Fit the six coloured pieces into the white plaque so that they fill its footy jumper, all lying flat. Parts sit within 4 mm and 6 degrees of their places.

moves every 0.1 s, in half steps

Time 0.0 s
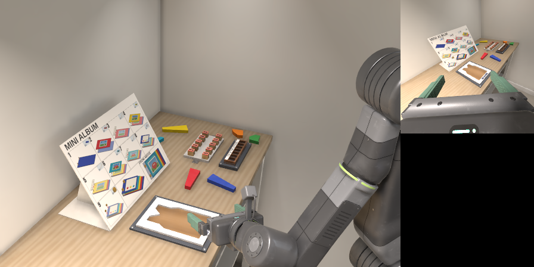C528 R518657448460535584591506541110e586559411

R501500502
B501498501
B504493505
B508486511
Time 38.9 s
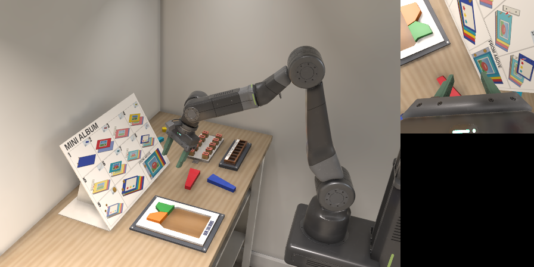C528 R485701572464593497428475565064e583600547

R497490609498506501500
R495490608496506500500
R492492607495504498500
R484498604491502495500
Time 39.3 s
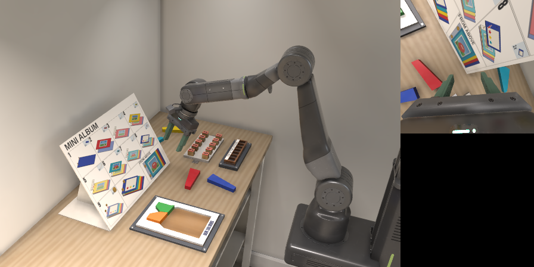C528 R484699596465593495431477568064e577604556

R476502601490502493500
R466508599489502494500
R459510593487500495500
R456516586486498493500
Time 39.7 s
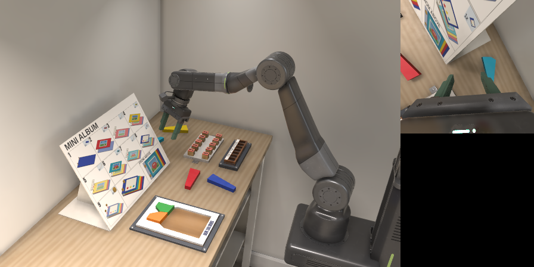C528 R477700618469594487430487571064e564614571

R453518581486498493500
R456524567487500495500
R462528552490500498500
R471530533493500499500
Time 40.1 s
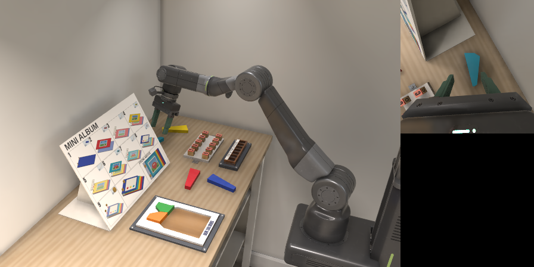C528 R467706633474594477429497571064e551632585

R477530517494502501500
R485522505496502500500
R493514499498502501500
hold
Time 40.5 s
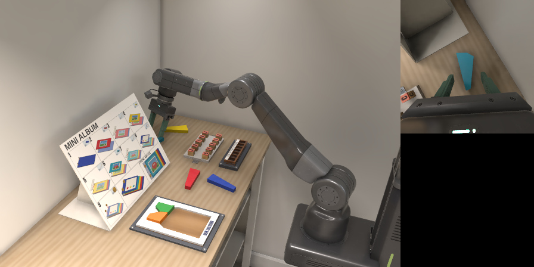C528 R464711635474593474430500571064e547639589

R501500497
hold
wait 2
R501498497
R500498496
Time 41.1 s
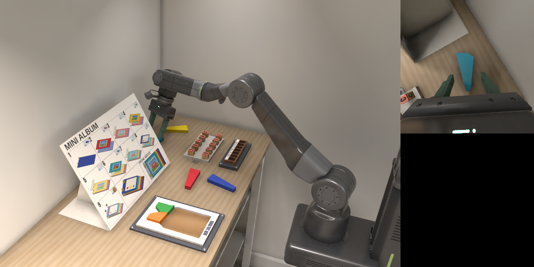C528 R463712635473593474430500572064e547639588

hold
hold
hold
R499506494
R495518489
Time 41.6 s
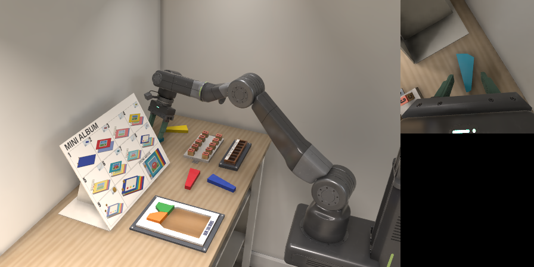C528 R463713634473593474430500572064e547638588

R491530484
R491536484499498498500
R492532488
R494522492500500500500
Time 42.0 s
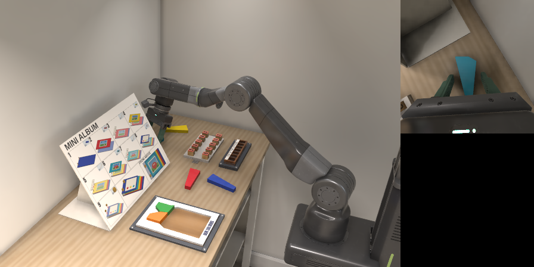C528 R461720632474593474430501571064e545641588

hold
R501500497
hold
hold
R502498499500500500469
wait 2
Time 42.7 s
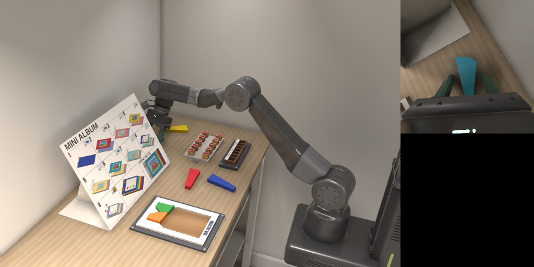C528 R461721631474593474430501571064e544641588

hold
hold
hold
hold
R501498497500500500493
hold
R502498499500500500504
R502498499
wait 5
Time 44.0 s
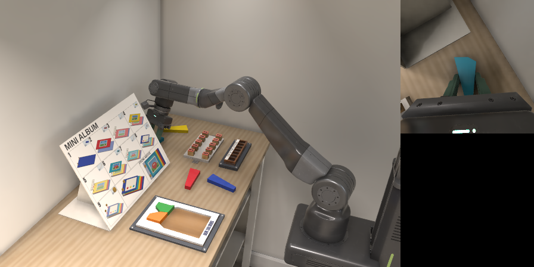C528 R461721631474593474430501571038e544642588

R501488497501500502490
R502472499
R507448497503498501500
R515432495503496501500
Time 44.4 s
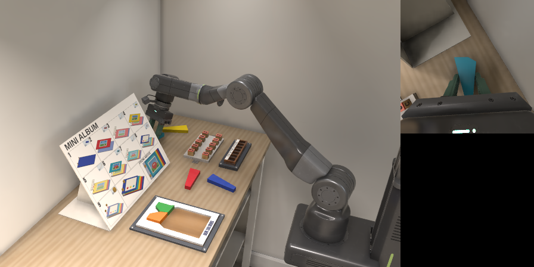C528 R461713631474593475429499571037e546639587

R535422486506494504500
R559424480510492507500
R580446468511492510500
R591476458513492509500
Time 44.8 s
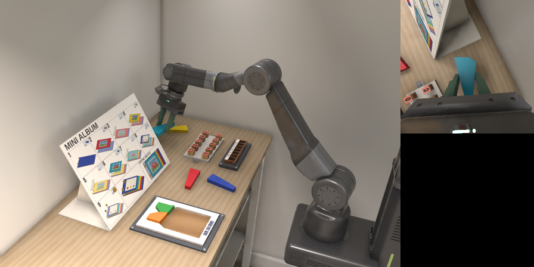C528 R475700626469593480426490566037e558622580

R587490440512494508500
R574492422511494504500
R558492410509496500500
R545494400507496497500
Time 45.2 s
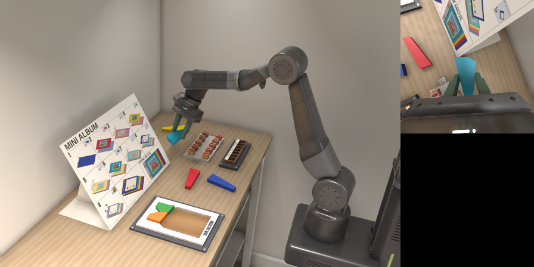C528 R489699609467593486424483563037e575607567

R533496395506496495500
R525498392504494494500
R518502391501494493500
R514506390498494492500
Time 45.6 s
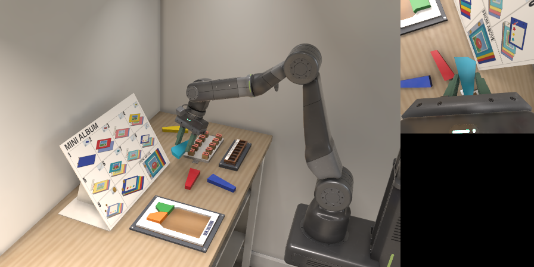C528 R494699586472595487421485559037e583601554

R508506388497492493500
R506506389497490493500
R505506390497488493500
R502504389497488493500
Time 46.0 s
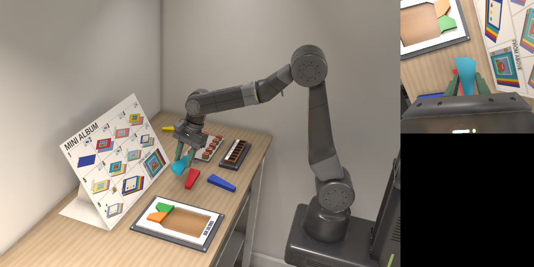C528 R495701562479596484416490553037e585599546

R499500388495486494500
R499500388493484494500
R499502388494484496500
R497502389494482496500
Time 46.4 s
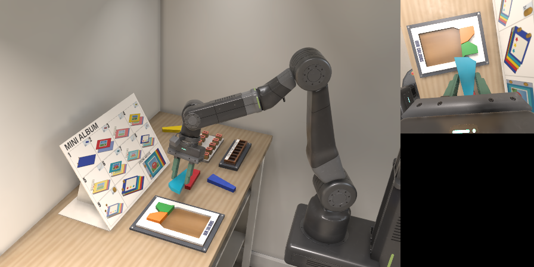C528 R495702541484596479411495545037e584599540

R497506393494482496500
R498514400492482497500
R498526415493484499500
R499534435495488498500
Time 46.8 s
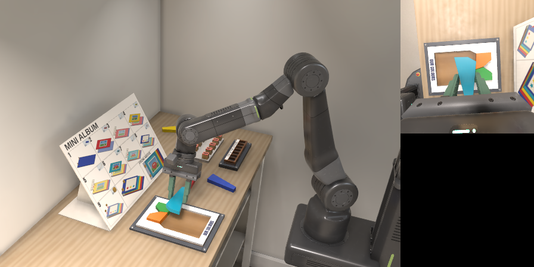C528 R494706517490596473405499532037e581601533

R501536458497490499500
R500536476497492499500
R502526490
R501518497
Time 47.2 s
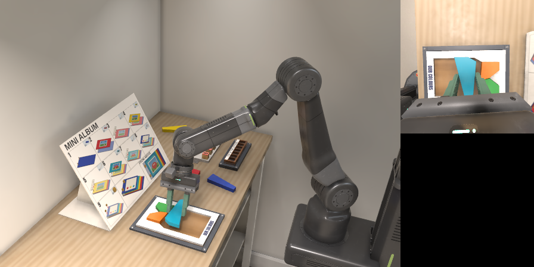C528 R494713512492595471404500527037e575604531

hold
hold
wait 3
R503498503
hold
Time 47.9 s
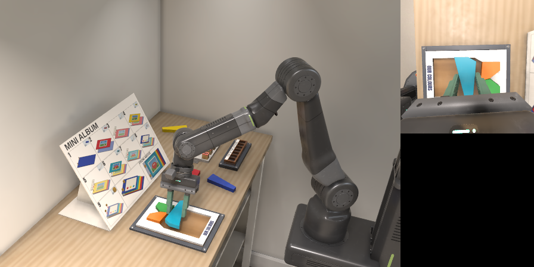C528 R494714512492595471404500527037e575604531

hold
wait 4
R503506501500498500500
R503514503
R502516504
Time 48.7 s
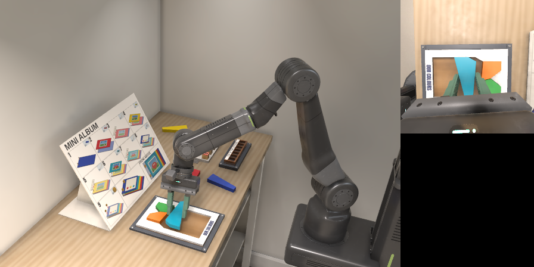C528 R494715513492595471404500527037e574604530

R501512502
R500508496
R500504491
R500502496496500502500
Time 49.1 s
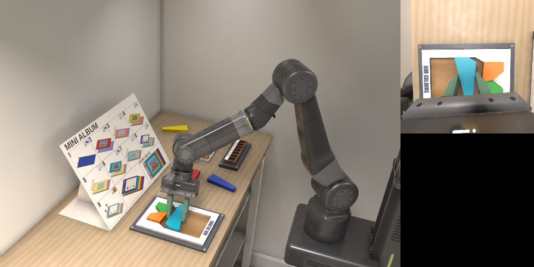C528 R494718512493595471404501527037e573605530

R500504500491500504500
R502504504491500504500
R504504505493500503500
hold
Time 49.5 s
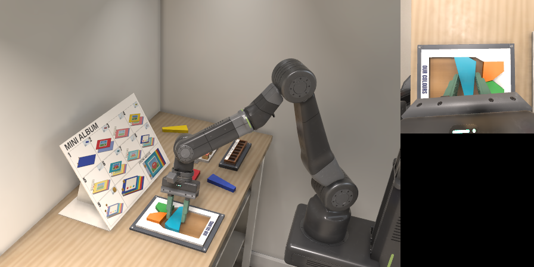C528 R494719512490593465404500527037e572605531

hold
hold
R503500501500500500510
R503500501500500500506
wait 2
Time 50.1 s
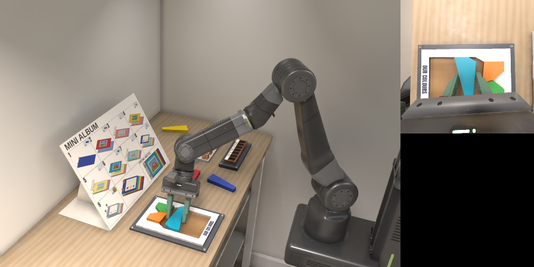C528 R494719512490593465404500527047e572605532

hold
hold
R502496499502496508500
R501492497503492521500
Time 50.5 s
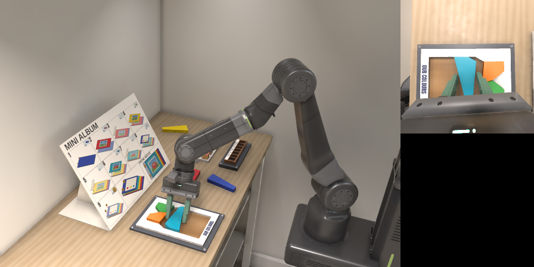C528 R494719512488593465403498526043e573605531

R500486496505490531500
R499486494506490532500
R498488496505492526500
R492494502
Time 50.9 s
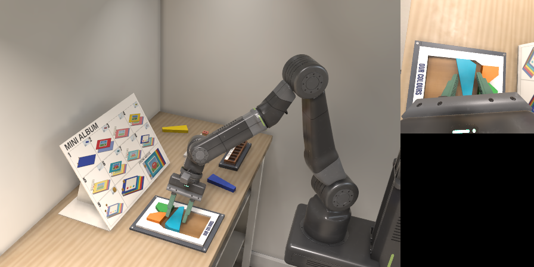C528 R493716511471590467405476518043e580602531

R485498507
R482500508
R485500507
R489498505
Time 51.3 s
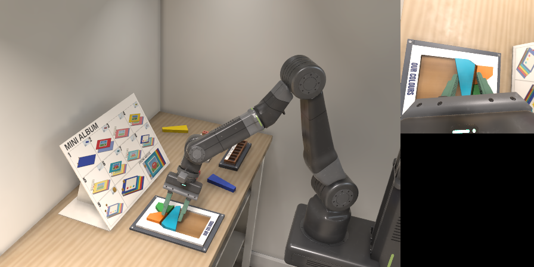C528 R490716512470590467405475518043e578603531

R493498503
hold
hold
hold
R504490500
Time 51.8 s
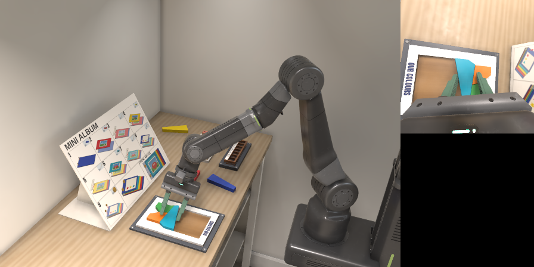C528 R489716513470590467405475518043e577603531

R505476502500500500515
R510456508502500499500
R514442522505502496500
R522444552510504493500
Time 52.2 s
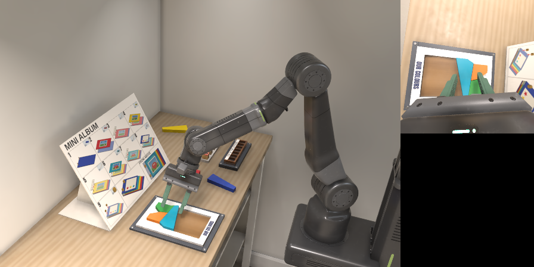C528 R490708515472591469405476518058e583600533

R524458581515504493500
R525472598516504497500
R525484603513506499500
R526492605509506500500
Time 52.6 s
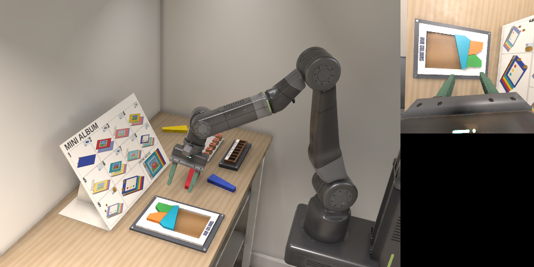C528 R495701534473594479405477519058e590598538

R526496605504504498500
R527502602497502495500
R524506599492502493500
R522510596490502487500
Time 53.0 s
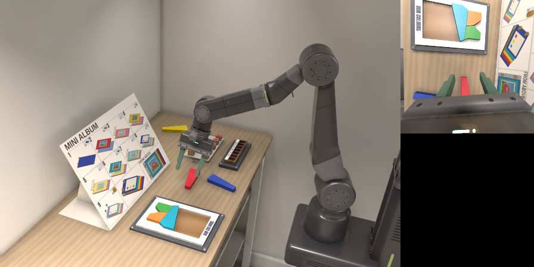C528 R501702556476595478404481522058e590598544

R521512589488500483500
R519518575488500483500
R515522561490500483500
R510528537493500485500
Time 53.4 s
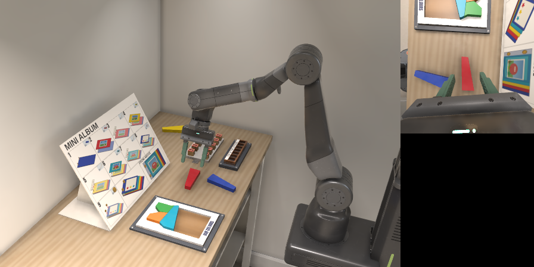C528 R504706573487595470403494523058e582601553

R506532517498500490500
R503526503
R501516497499500498500
R501506497
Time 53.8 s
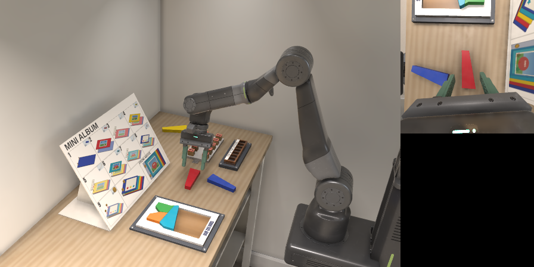C528 R505711575492594468403499523058e577604556

hold
hold
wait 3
R501498497
hold
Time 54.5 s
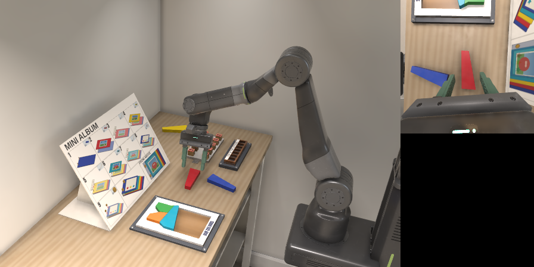C528 R505712575492594468403500523058e577604556

hold
R502500499
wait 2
R500508496
R500518491502498499500
R500530485
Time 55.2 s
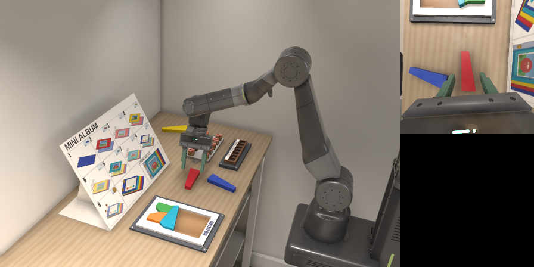C528 R504714574492595469403500523058e576604555

R499538483
R499534487
R501520493
R503508497
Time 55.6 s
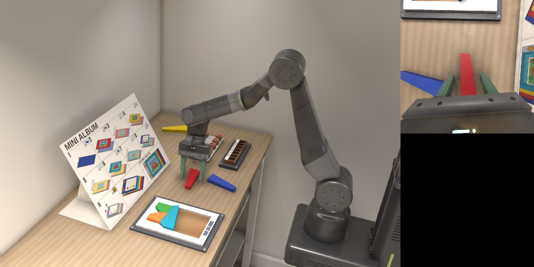C528 R504720571493595469403500522058e572606555

hold
hold
R502500499500500500469
hold
hold
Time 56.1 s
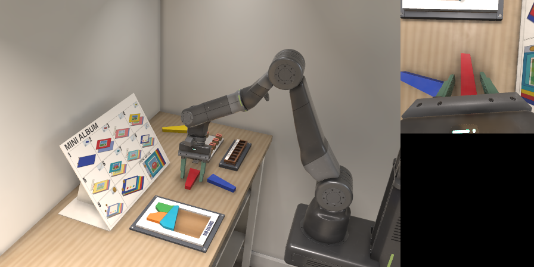C528 R504721571493595469403500522058e572606555

hold
hold
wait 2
R500498500500500500493
R500498500500500500504
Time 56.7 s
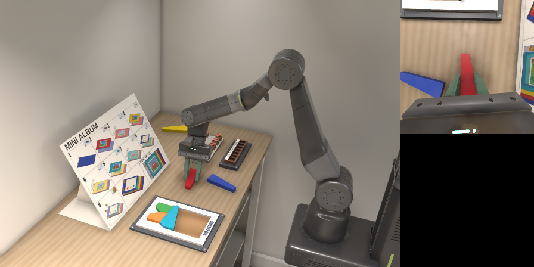C528 R504721571493595469403500522032e572606555

R502498499
hold
hold
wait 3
R502488499500500500490
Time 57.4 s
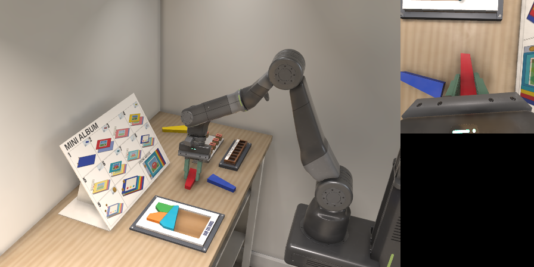C528 R504721571493595469403500522032e572606555

R502476499
R502454495501500502500
R500436487502500504500
R500430462504500509500
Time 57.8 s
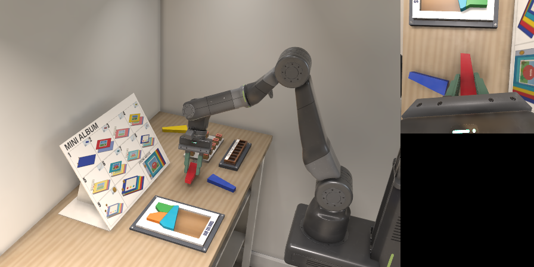C528 R504712570492595469403499522032e577603553

R499436436507500515500
R498454415510502517500
R498472404510502517500
R497484398508500514500
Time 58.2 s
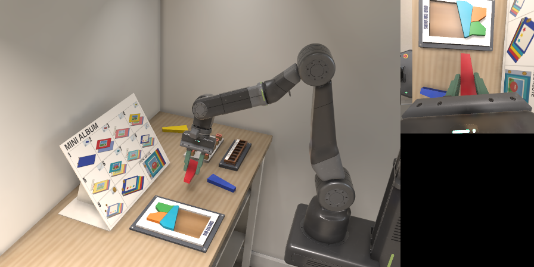C528 R503702553481595476404486523031e591597544

R498490395506498508500
R499496393499498498500
R499500393493496490500
R499506397492496484500
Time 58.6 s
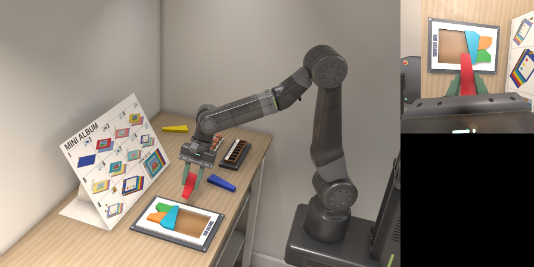C528 R503701533480595478404485521031e593597537

R497512407495496480500
R499526426498496481500
R500538447500496485500
R500542471500498491500
